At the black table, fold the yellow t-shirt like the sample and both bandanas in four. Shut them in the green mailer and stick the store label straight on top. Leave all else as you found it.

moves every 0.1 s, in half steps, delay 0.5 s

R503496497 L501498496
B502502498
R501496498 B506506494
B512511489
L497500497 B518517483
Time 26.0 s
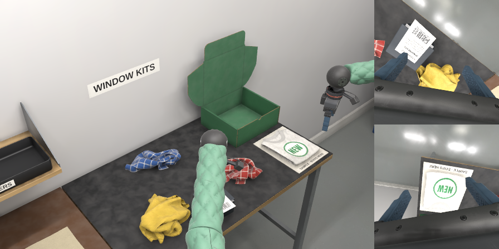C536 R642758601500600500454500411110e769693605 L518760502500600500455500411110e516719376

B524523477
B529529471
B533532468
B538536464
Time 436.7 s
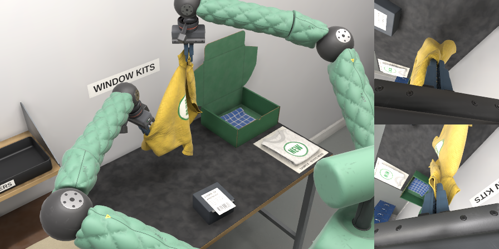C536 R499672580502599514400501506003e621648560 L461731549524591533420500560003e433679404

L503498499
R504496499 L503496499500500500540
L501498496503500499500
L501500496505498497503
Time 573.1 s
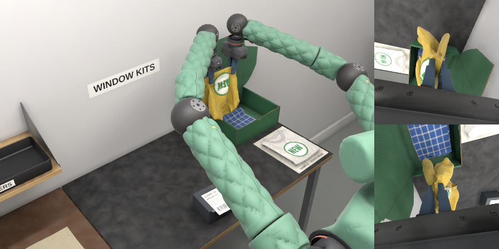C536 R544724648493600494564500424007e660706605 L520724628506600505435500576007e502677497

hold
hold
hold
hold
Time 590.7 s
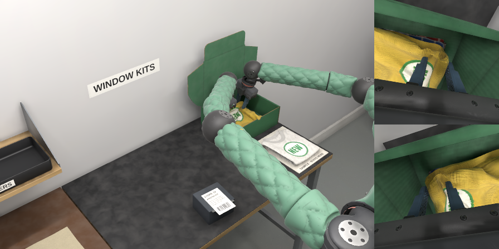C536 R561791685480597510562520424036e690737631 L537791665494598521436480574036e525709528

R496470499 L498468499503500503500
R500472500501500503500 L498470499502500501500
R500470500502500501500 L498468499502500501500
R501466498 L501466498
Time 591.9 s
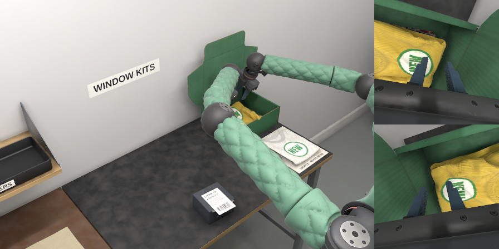C536 R560776686475596516560528425032e692731631 L536776666489596527436472572032e525699526

R502492494498500499497 L502492494500500500497
L499496497500500500497
R499496497500500500500
hold
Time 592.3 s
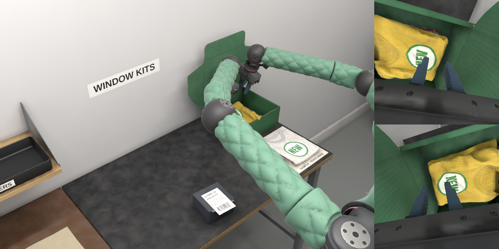C536 R563767683479597511562522424032e692727631 L539767663493597521436479574032e525695525

hold
hold
hold
R504476493497502501506 L503478491503498497506
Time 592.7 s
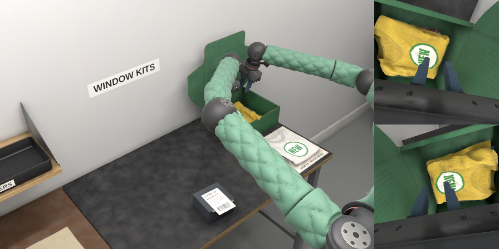C536 R563767683480597510562521424029e692727631 L539767663493598521435480574029e525695525

R510454489494504504516 L508456484504498493516
R520428485490504505500e503482499 L506428475506496489500
R528416486487506506525e506478500 L504416468507494485510e483484482
R532414492485508508500e506482500 L499414464508492484500e478484478
R532420500484506510508e503490499 L492420466508494484508e475492475
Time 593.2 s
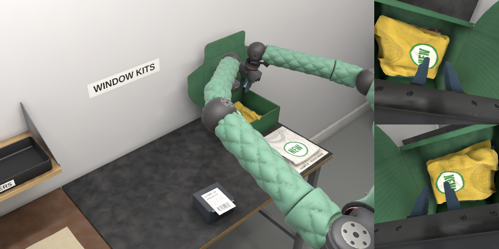C536 R563766683480597509561520424029e692726631 L539766662494598521435480573029e525694524

R528430509484506511500e500494500 L483430469508494482500e470504475
R529436520483506513506 L476436471509494480506e467512472
R537438529480506515500 L461438464511494478500e456516460
R548438539480506516505 L452440455514494477505e447520451
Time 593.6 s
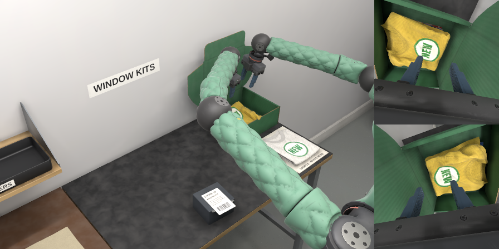C536 R568752681476597504557518420055e697721631 L540752658501597525431482570055e518687516

R557440544480506516500 L442442447516494476500e441524443
R561444550480506516506 L437446443514494475506e444528441
R563454552479506518500 L435452443514496475500e445536442
R558464553481506519504 L436464445514496477504
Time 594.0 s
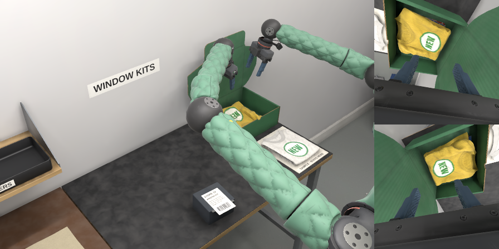C536 R575737685466594491552511415069e702719631 L535737651514594532425488565069e508684506

R551478549481508519500 L443478456516494478500
R537486546483510520500 L447488468518492478500
R515502558484512522500 L437500492521488482500e472556476
R492510569488514523500 L428510514522486484500e484558499
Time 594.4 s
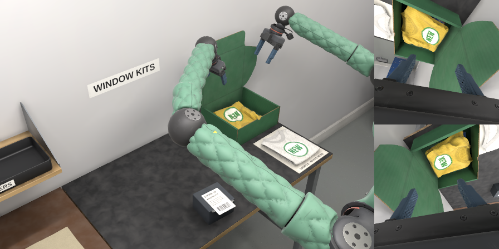C536 R586727694455588481548505412080e707719631 L524727641526587542421494562080e495686489

R478516566491512520500 L434516527519488487500e494556517
R479516552496510513500 L448518525513490492500
R486508525497506508500 L472506514508494496500
hold
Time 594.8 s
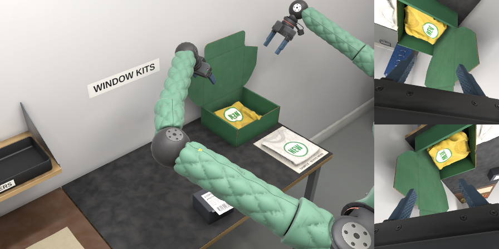C536 R596723705442577473542500409084e708722631 L512723634536577553418499557084e485695477

R502492494
hold
hold
hold
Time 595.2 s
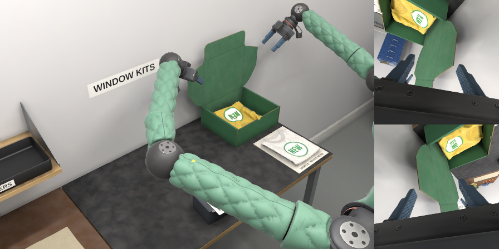C536 R592727718431568474535499406084e701724631 L499727640537567564414500550084e483702477

R496498499 L498500499
L501500498
hold
hold
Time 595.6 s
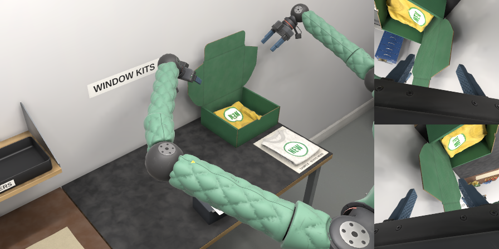C536 R592727718430567474534500406084e701724631 L499727639537567565413500550084e483702476

R499496496
hold
R496500494 L500500500
R492504491 L504504506
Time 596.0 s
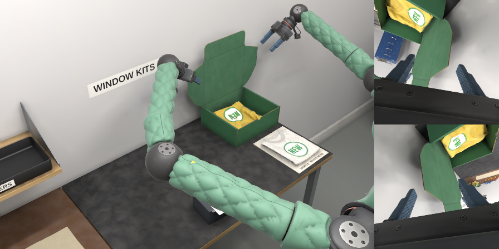C536 R592727718431567474534499406084e700724631 L499727640537567564413500550084e483702477

R485512489 L508512513
R477520488502500501500 L513520519
R471524486 L515524524
R472526484e464512501 L517524525
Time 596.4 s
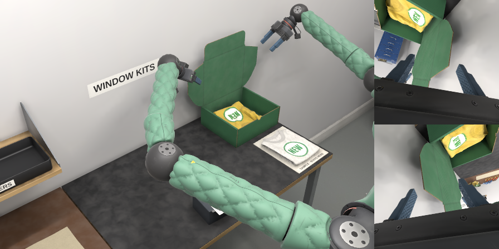C536 R592727718430567474534499406084e700724631 L499727640537567565413500550084e483702477

R472524484e462508500 L517524525
R472522484 L517522525
R475520486 L514520521
R481518487 L510518516
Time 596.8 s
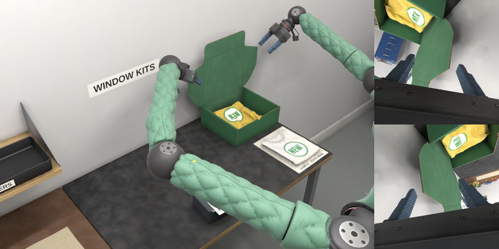C536 R588731717430567475534500406084e699727631 L501731643537567564413500550084e485705481

R486510491 L508510509
hold
hold
hold
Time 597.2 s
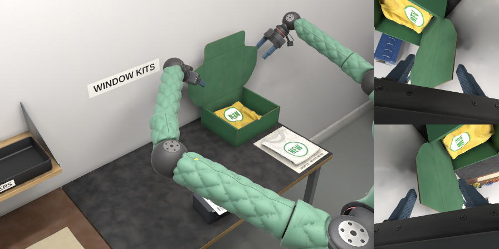C536 R582737715430567475534500406084e698729631 L505736649537567564413500550084e487707486

hold
hold
hold
R502494494 L501494496e513506525
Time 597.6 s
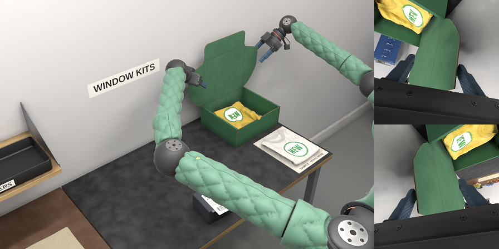C536 R579739714430567475534500406084e697730631 L506739652537567564413500550084e488708488

hold
R504494495
hold
hold
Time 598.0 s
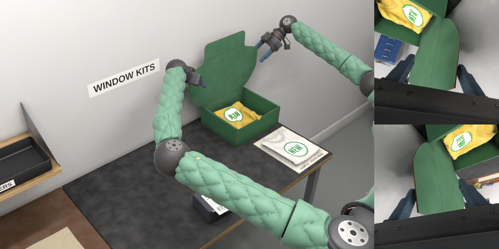C536 R579739714430567475534500406084e697730631 L506739652537567564413500550084e488708488

R499496496500500500497 L499498497500500500497
R499496496
R501496496500500500497 L501496496500500500497
L501496496500500500497
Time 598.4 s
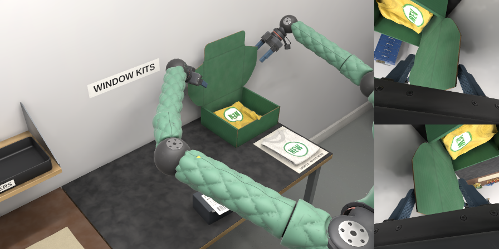C536 R580739713430567475534500406084e697730631 L506738651537567565413500550084e488707488

R499496496500500500497 L499496496500500500497
L499496496500500500497
R499496496502500501497 L499496496500500500497
L501496496500500500497
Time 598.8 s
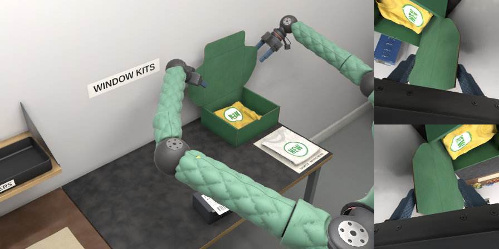C536 R580739714430567474535500406078e697730631 L506739651537567564413500550078e488707488

R501494496500500500497 L501496496500500500497
L501496496500500500497
R499496497500500500497 L499496497500500500497
L499496497500500500497
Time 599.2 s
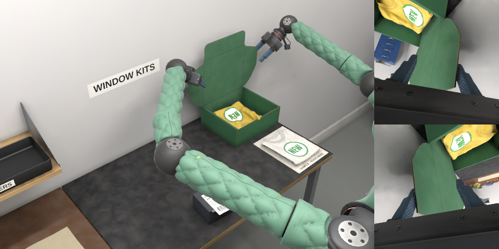C536 R580739713430567475535501406072e697730631 L506739651537567564413500550072e488707488

R501496496
R501494496500500500497 L501498496502500501497
hold
R499496496500500500497 L499496496500500500497
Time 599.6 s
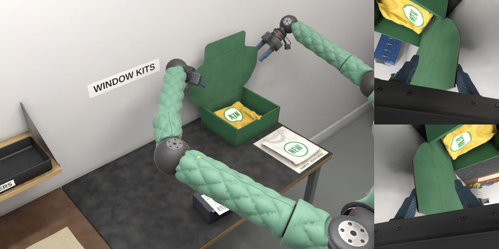C536 R580739714430567474535500406066e697730631 L506738652537567564413500550066e488707488

hold
R499496496500500500497 L501496496501500498497
hold
R499496496502500501497 L499496496500500500497
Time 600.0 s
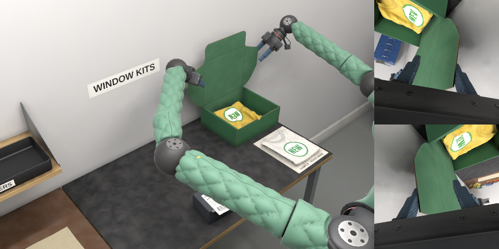C536 R580739714430567474535500406063e697730631 L506739651537567564414500550063e488707488

hold
R501496496500500500497 L501496496500500500497
hold
R499494496500500500497 L499496497500500500497
